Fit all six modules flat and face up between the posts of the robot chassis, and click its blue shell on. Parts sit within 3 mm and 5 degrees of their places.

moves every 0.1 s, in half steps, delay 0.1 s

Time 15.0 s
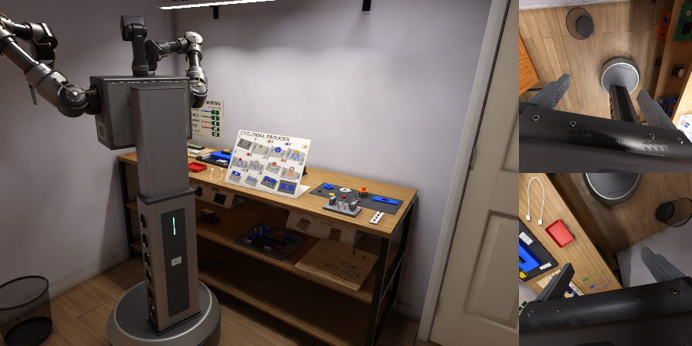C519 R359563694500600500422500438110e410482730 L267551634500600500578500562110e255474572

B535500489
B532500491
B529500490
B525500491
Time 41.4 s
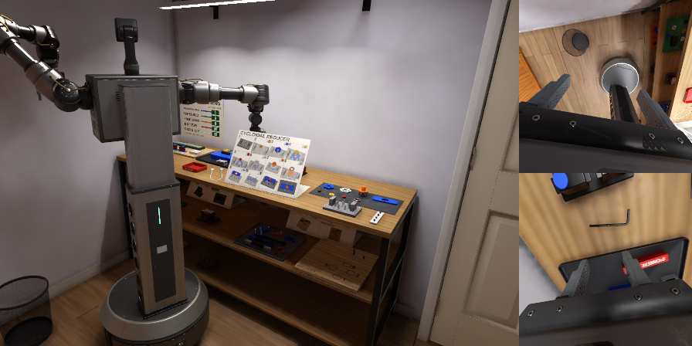C519 R494639760500600500439500421054e502543703 L253551666500600500583500556110e235474605

R406498617500506500500e442498623
R406498617500506500500
R408498619
R409500614500506500500
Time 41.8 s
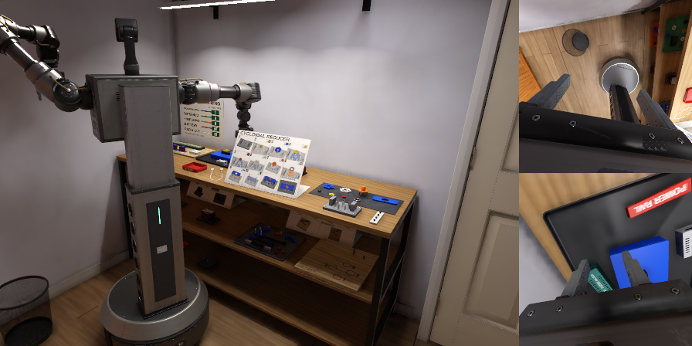C519 R476639783500600499435499424054e491543728 L253551666500600500583500556110e235474605

R408500616
R409500614503506500500
R417502606
R429504589501504498500
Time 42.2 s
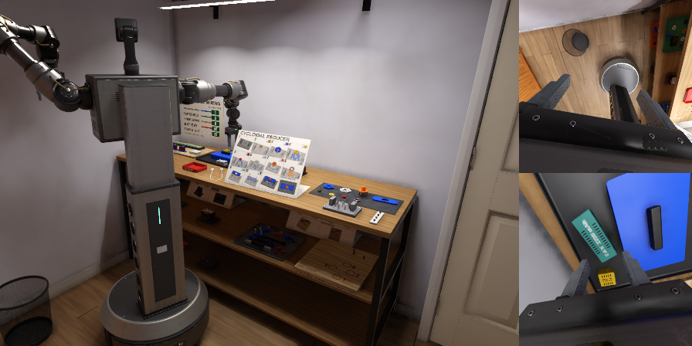C519 R458639805500600500433500426054e471542750 L253551666500600500583500556110e235474605

R446510569500504500500
R461512548
R480510525
R493504510
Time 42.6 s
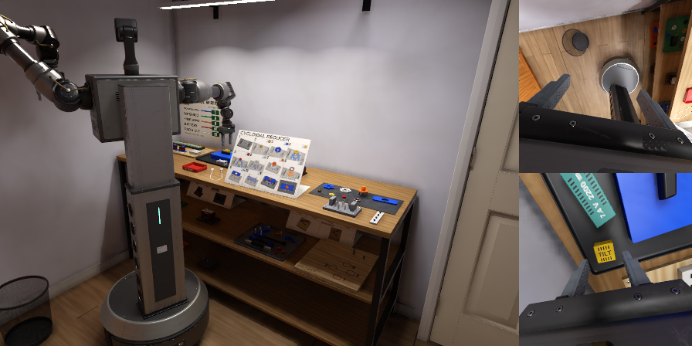C519 R447641818500600499431499428054e452546761 L253551666500600500583500556110e235474605

hold
hold
hold
hold
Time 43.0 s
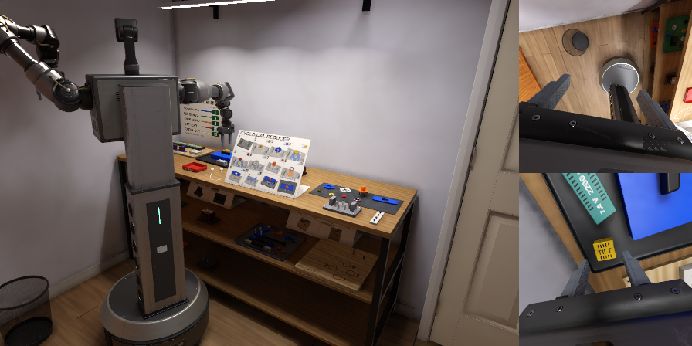C519 R447641818500600499431499428054e450547762 L253551666500600500583500556110e235474605

hold
R501498498
hold
hold
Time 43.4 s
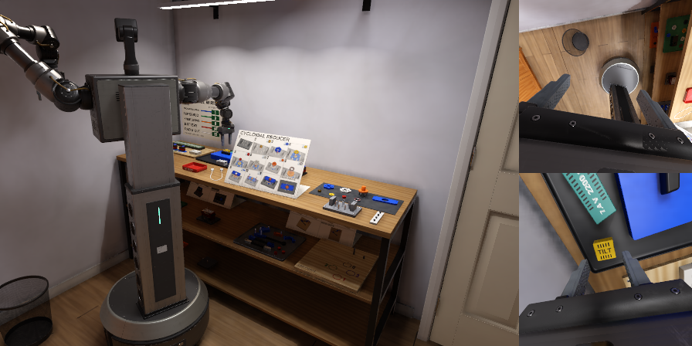C519 R447641818500600500431500427054e450547762 L253551666500600500583500556110e235474605

R500500500
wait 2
R500524500
R502548501500502500500
R502558501e477530505
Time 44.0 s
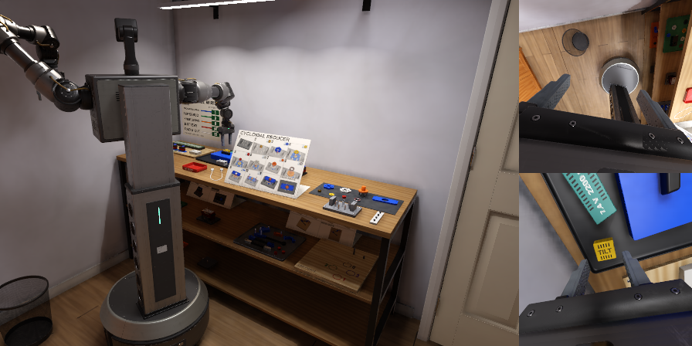C519 R447643818500600500431500428054e449547762 L253551666500600500583500556110e235474605

R499548502e482524502
R500530500
R500514497
hold
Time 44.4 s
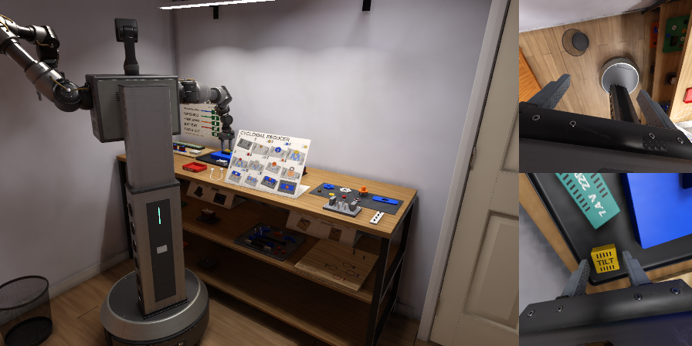C519 R448652818500600499430499428054e445553763 L253551666500600500583500556110e235474605

R501500498
hold
R500500500500500500472
hold
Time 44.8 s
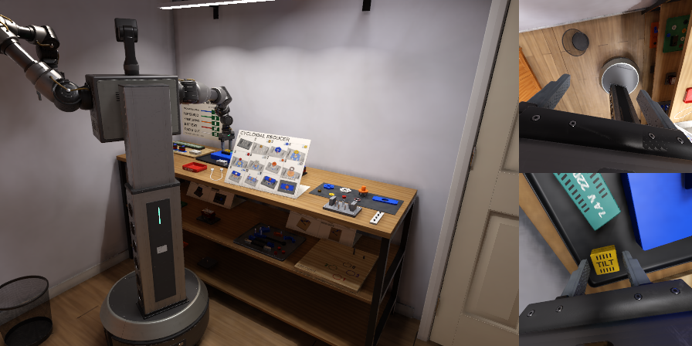C519 R448653818500600500430500428054e445553763 L253551666500600500583500556110e235474605

hold
hold
hold
hold
R500474500
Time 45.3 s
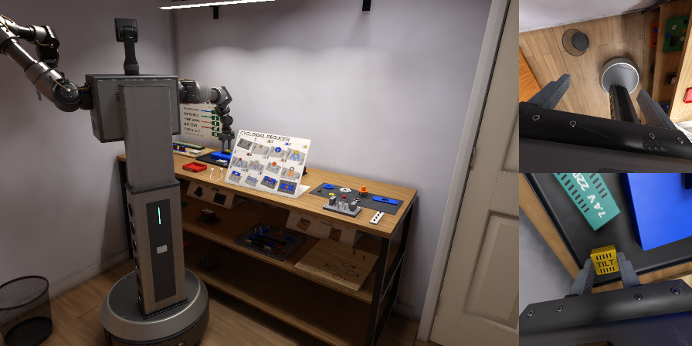C519 R448653818500600500430500428037e446553763 L253551666500600500583500556110e235474605

R500450500
R506430495
R517430483
R541442460500498500500
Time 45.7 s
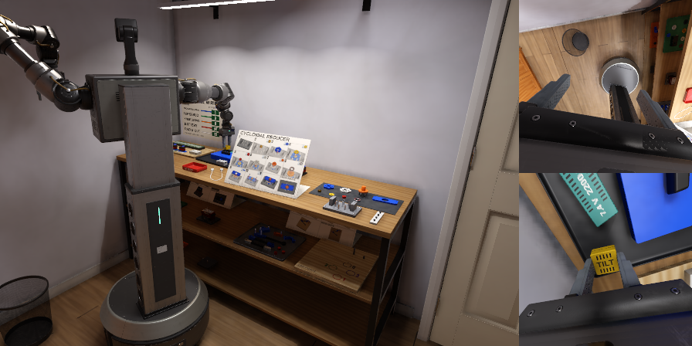C519 R448643818500600500430500428037e449548762 L253551666500600500583500556110e235474605

R565460436500496500500
R588478415500496500500
R595490405499494502500
R600498402
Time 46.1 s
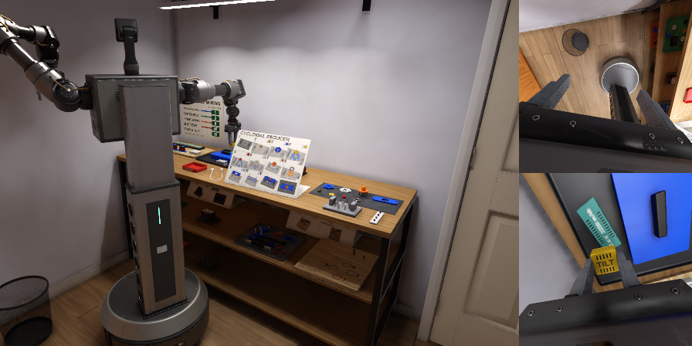C519 R462636805500600500432500426037e468542752 L253551666500600500583500556110e235474605

R597498402500494500500
R596500404500494500500
R597500402500494500500
R598500403498494499500e561512404
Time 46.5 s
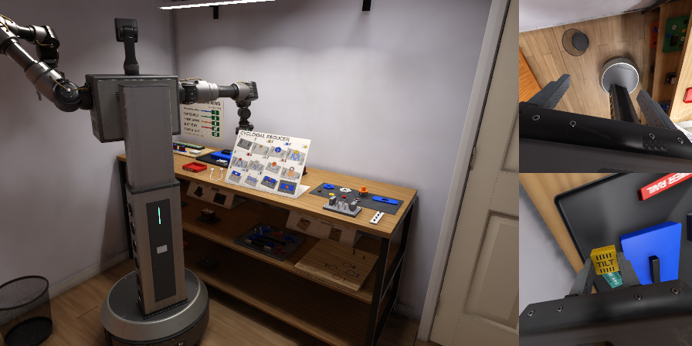C519 R481636786500600500435500424037e487542733 L253551666500600500583500556110e235474605

R598500403498494499500e552506402
R597502402499494502500e544496404
R600500402500496500500e539480410
R598500403500496500500
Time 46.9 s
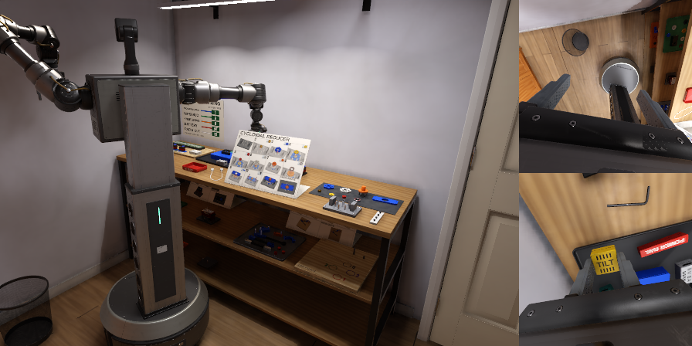C519 R501636767500600500438500421037e498543714 L253551666500600500583500556110e235474605

R597498405500494500500
R597502405500494500500
R596508406501494498500
R584518417e512500449
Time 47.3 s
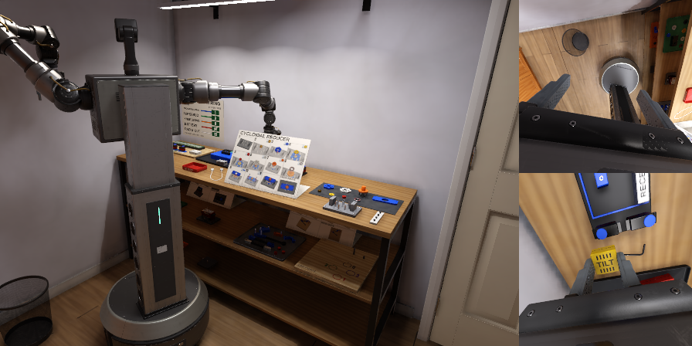C519 R520636749499600500441500419037e503539699 L253551666500600500583500556110e235474605

R569526431498496499500e506512467 Le500500500
R543536457
R523538477
R509524494
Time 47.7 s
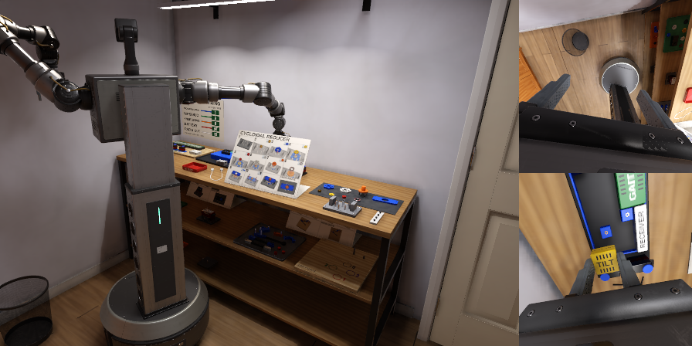C519 R532642737500600499443499418037e505540692 L253551666500600500583500556110e235474605

hold
hold
hold
hold
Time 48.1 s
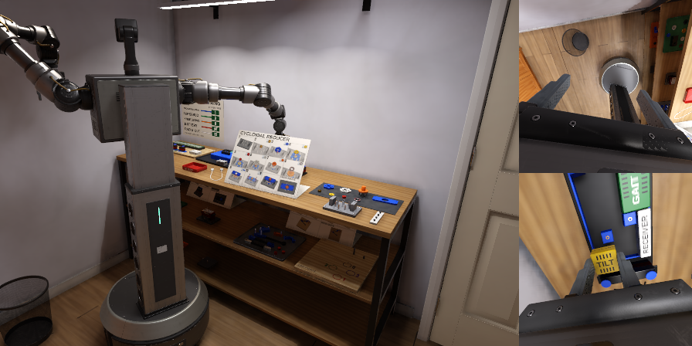C519 R533644737500600499443499418037e505542693 L253551666500600500583500556110e235474605

hold
R498502499
R498506499
R498510499
R500510500
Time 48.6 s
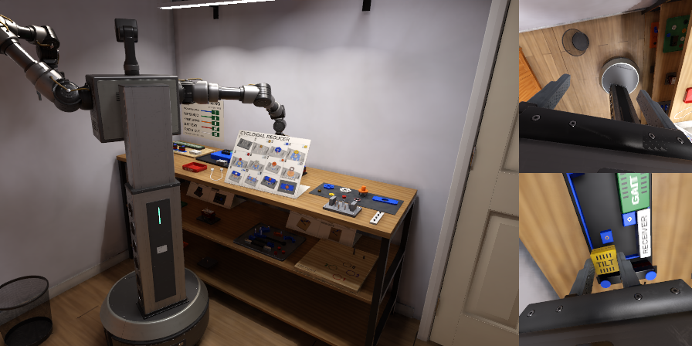C519 R533645736500600499443499418037e505542693 L253551666500600500583500556110e235474605

R500510500
R500512500
R500512500
R500512500
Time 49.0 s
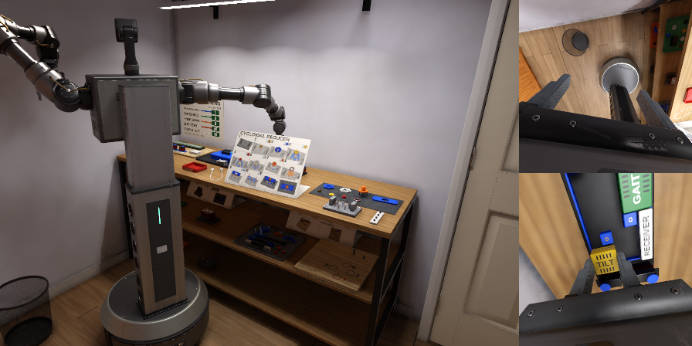C519 R533647736500600499443499418037e505544693 L253551666500600500583500556110e235474605

R500510500
R500512500
R499512502
R499512502
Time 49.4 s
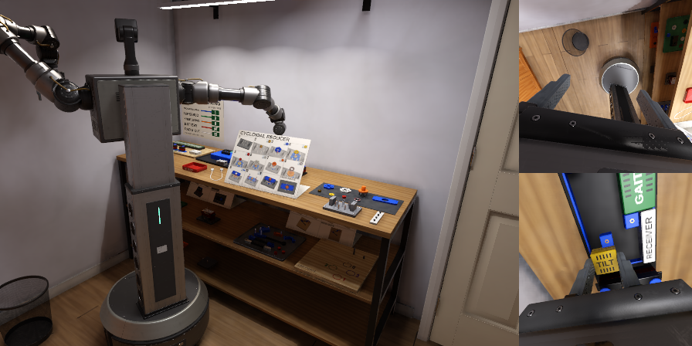C519 R533649736500600499443499418037e504545694 L253551666500600500583500556110e235474605

R500508500
R501506498502500501514
R501504498502500501506
hold
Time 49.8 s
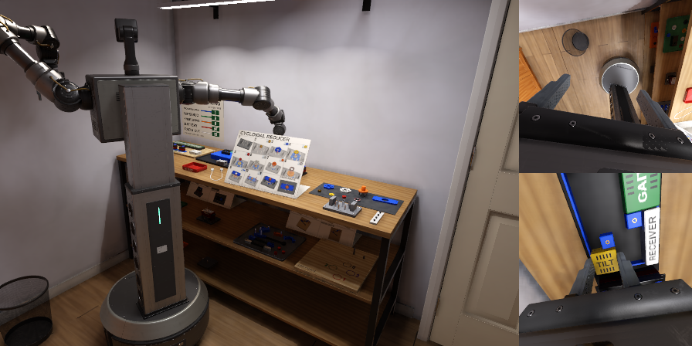C519 R533651737500600500443499418037e504546695 L253551666500600500583500556110e235474605

hold
hold
hold
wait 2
R498474499
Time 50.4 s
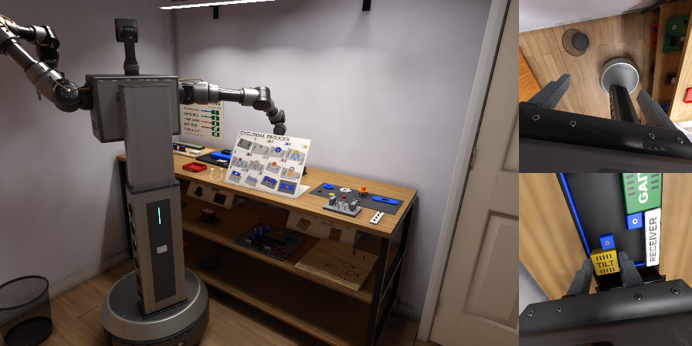C519 R533652736499600500443500418043e504547695 L253551666500600500583500556110e235474605

R493452503500496500500
R472442512498484499500
R445448525500468500531
R412462541500450500500
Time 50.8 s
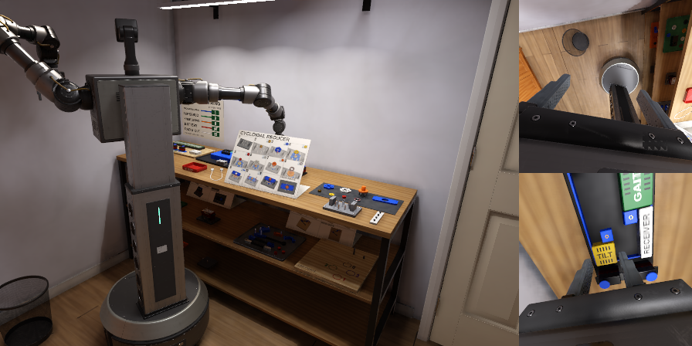C519 R531644737500600500447500415043e505541693 L253551666500600500583500556110e235474605

R390478554500436500500e496482519
R374492560500428500500e493494534
R371498558500426500500
R367500545500426500500
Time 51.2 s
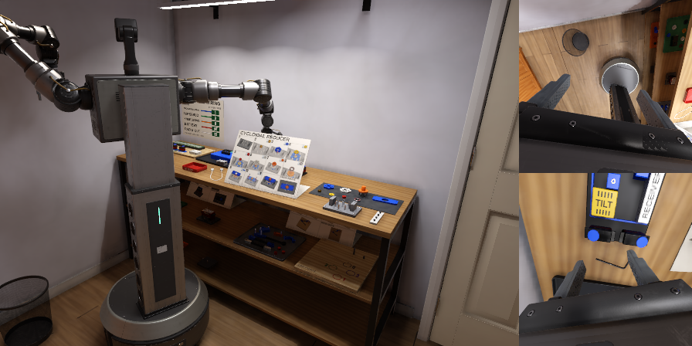C519 R511639747500600500483500401074e504537695 L253551666500600500583500556110e235474605

R364500533499426502500
R360500521499426502500
R359498512499428502500e483510554
R360500501500428500500e479514557
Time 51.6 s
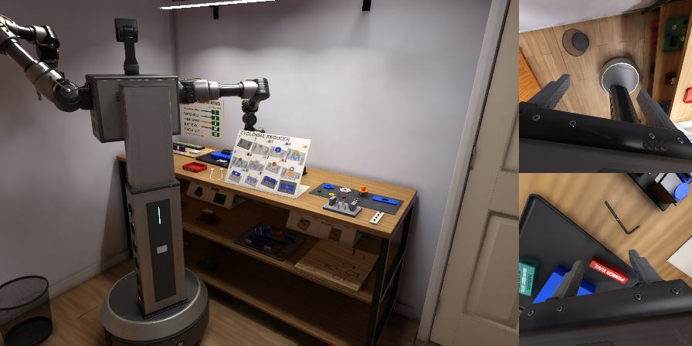C519 R485639753501600500533499406074e501536706 L253551666500600500583500556110e235474605

R363500493502428501500e476514561
R376504488499434502500e472512563
R392506489499444502500
R417510492499458502500
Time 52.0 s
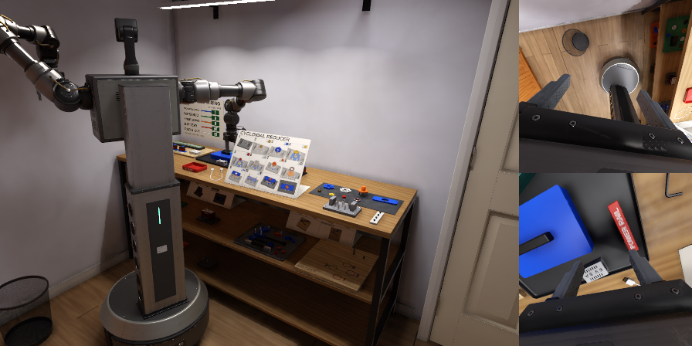C519 R459639752501600500573500432074e497539717 L253551666500600500583500556110e235473605

R445512495500472500500
R471510496500484500500
hold
hold
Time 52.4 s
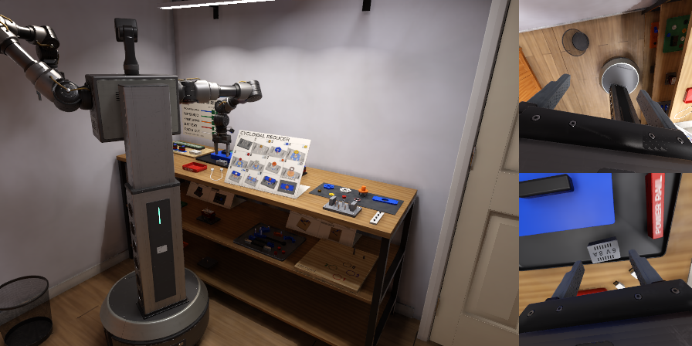C519 R446641751501600500586499450074e491541727 L253551666500600500583500556110e235474605

hold
hold
R499520502500502500500
R500540503
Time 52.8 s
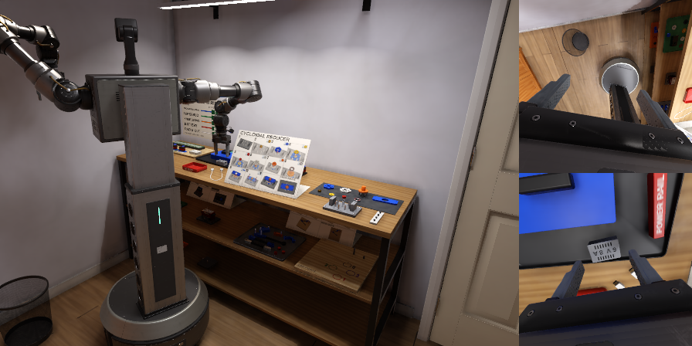C519 R446641751501600500587499450074e491541727 L253551666500600500583500556110e235474605

R500550500500502500500
R502542501
R500526500
R500512500
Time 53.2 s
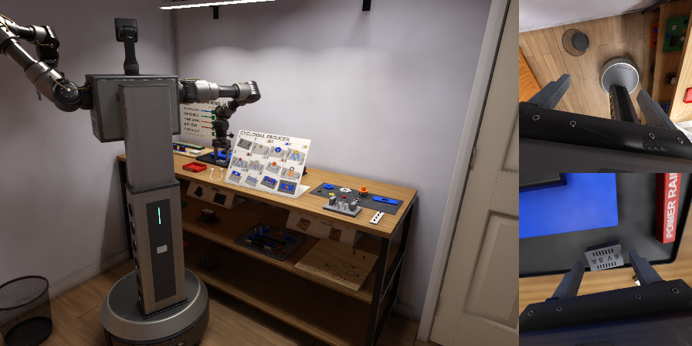C519 R446650751501600500586499449074e489543730 L253551666500600500583500556110e235474605

hold
hold
hold
R500500500500500500472
hold
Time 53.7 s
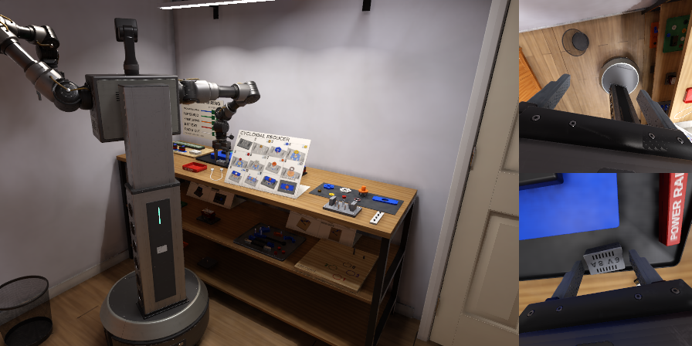C519 R446651751501600500586499449074e488543731 L253551666500600500583500556110e235474605

hold
hold
hold
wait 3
R500476500
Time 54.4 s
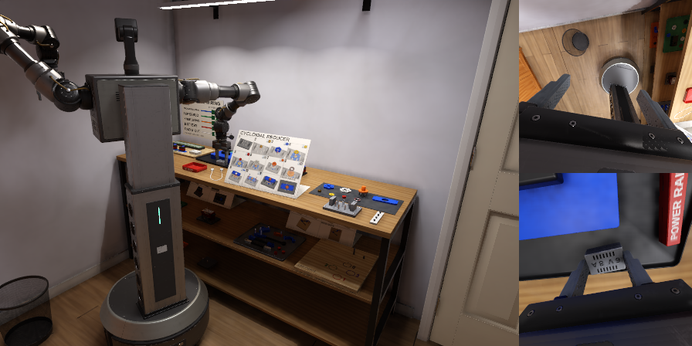C519 R446651751501600500586499449057e488543731 L253551666500600500583500556110e235474605

R500450500
R508432499
R520432497
R553444498500502500500e537484438
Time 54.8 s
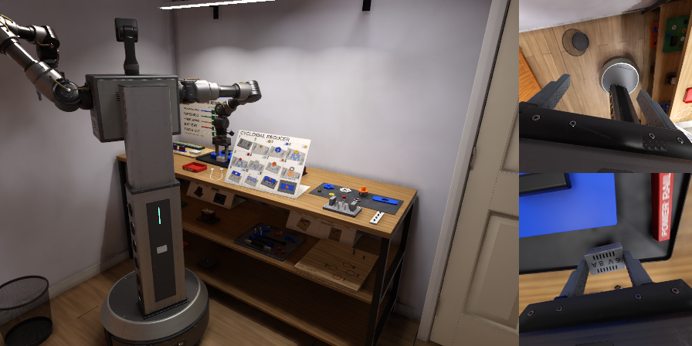C519 R446644751501600500586500449057e491541727 L253551666500600500583500556110e235474605

R587458498e542486420
R616476499e542486410
R630488497500502500500e533486416
R635498490500504500500e527486421
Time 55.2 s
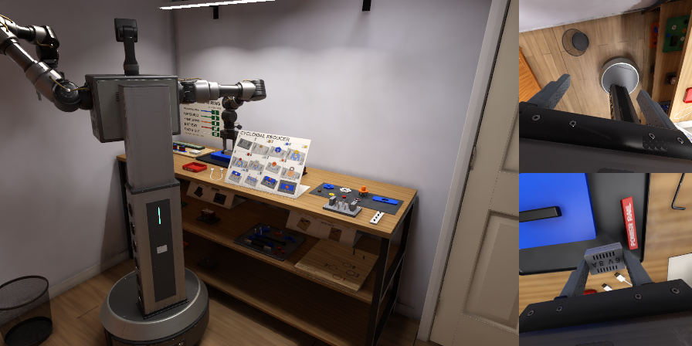C519 R461635751500600500586500448057e499538713 L253551666500600500583500556110e235474605

R635498483500504500500
R633498472
R630498462501502498500
R626500450501504498500e513486433
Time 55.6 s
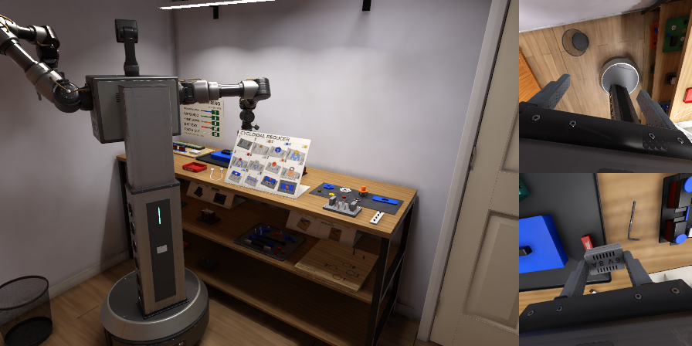C519 R487634749500600499585500447057e503535699 L253551666500600500583500556110e236474605

R622500439e510490434
R618504432500504500500e507492441
R610508431
R596516438500502500500
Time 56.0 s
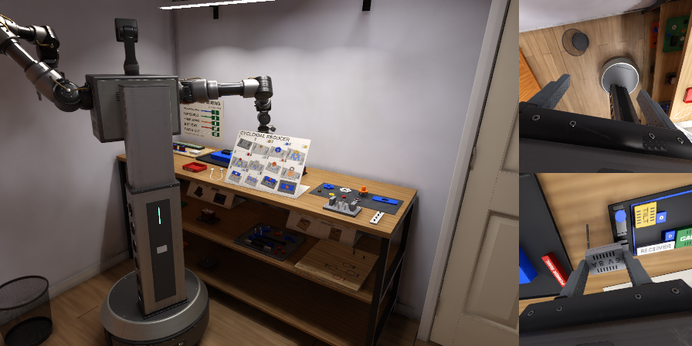C519 R512635738500600500583500445057e505532687 L253551666500600500583500556110e235474605

R579526448
R552534466501502498500
R527536483
R509526494
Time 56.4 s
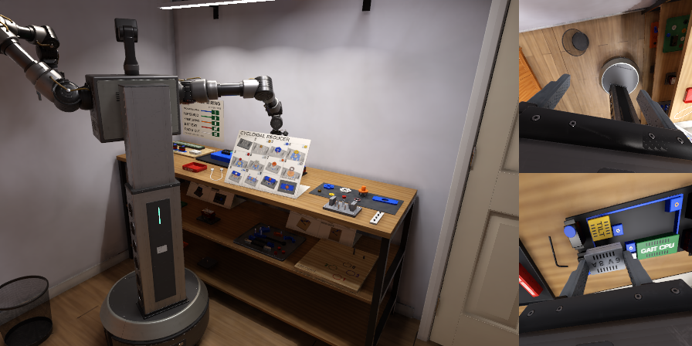C519 R528639727499600500583501444057e506533683 L253551666500600500583500556110e235474605

hold
R500500500
hold
hold
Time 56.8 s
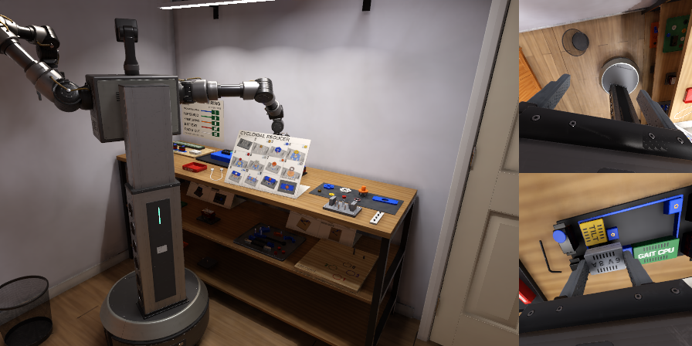C519 R529643727500600500583500444057e506535683 L253551666500600500583500556110e235474605

R500500500
R500504500
R500508500
R500510500
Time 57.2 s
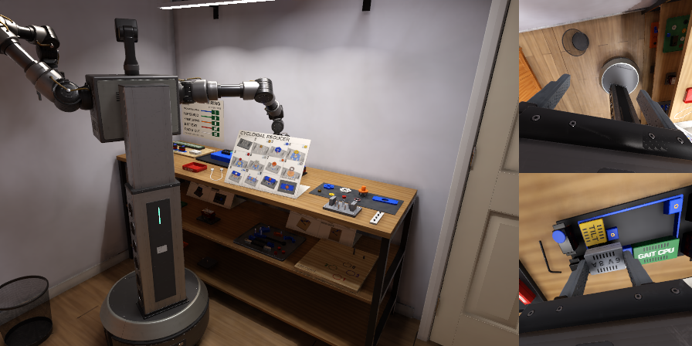C519 R529643727500600500583500444057e506535683 L253551666500600500583500556110e235474605

R500510500
R500510500
R501510498
R500510500
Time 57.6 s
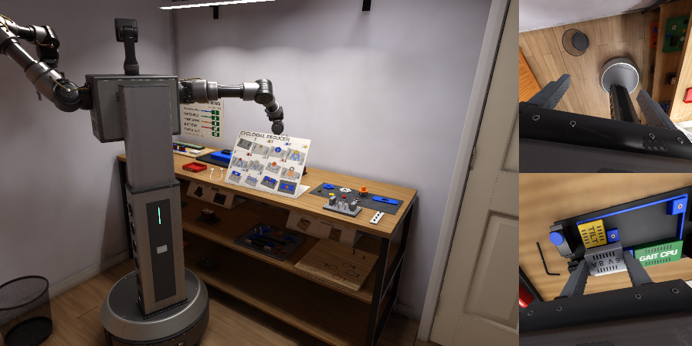C519 R529645727500600500582500443057e506537684 L253551666500600500583500556110e235474605

R500512500
R498512499e501514498
R498510499
R500510500
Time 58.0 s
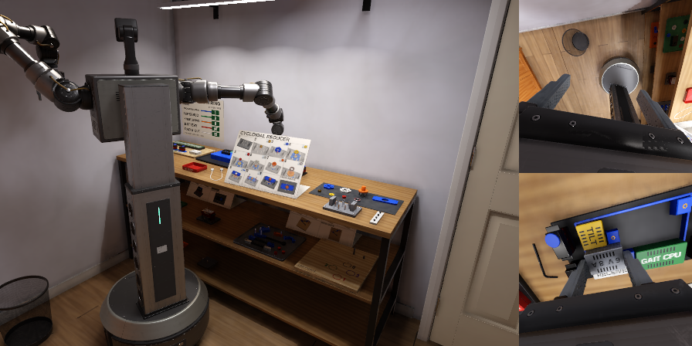C519 R529648727500600500582500443057e506539684 L253551666500600500583500556110e235474605

R500510500
R499508502
R499504502500500500515
R500502500500500500506
